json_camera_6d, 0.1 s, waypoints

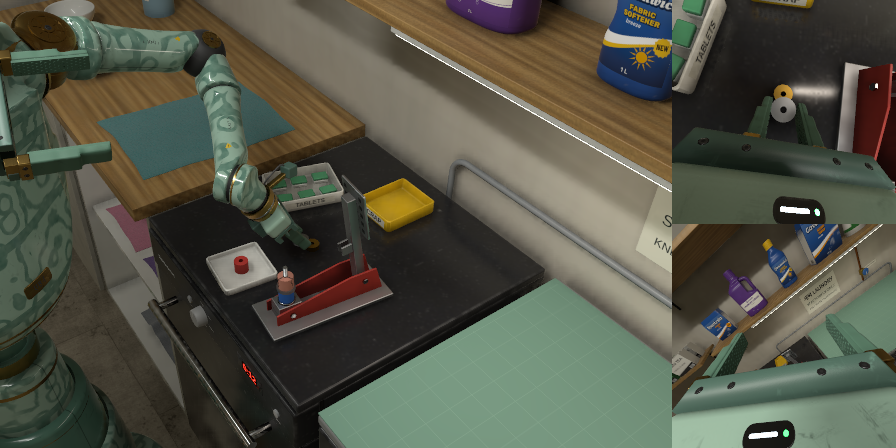R -249 -119 721, 92 -18 35, 33 84 -44, 110. L -73 26 1438, 51 47 72, 42 59 -69, 33. Base. Camera 973, 1 -78 -63
{"right": {"position": [-0.249, -0.119, 0.721], "rotation": [0.218, -0.519, -0.827, 0.332, 0.836, -0.437], "gripper": 0.110}, "left": {"position": [-0.073, 0.026, 1.438], "rotation": [0.746, -0.657, -0.104, 0.423, 0.589, -0.689], "gripper": 0.033}, "base": [0.000, 0.000, 0.000]}

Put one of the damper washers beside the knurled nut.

{"right": {"position": [-0.250, -0.119, 0.721], "rotation": [0.218, -0.519, -0.826, 0.332, 0.835, -0.438], "gripper": 0.110}, "left": {"position": [-0.069, 0.025, 1.439], "rotation": [0.750, -0.652, -0.109, 0.412, 0.590, -0.694], "gripper": 0.000}, "base": [0.000, 0.000, 0.000]}
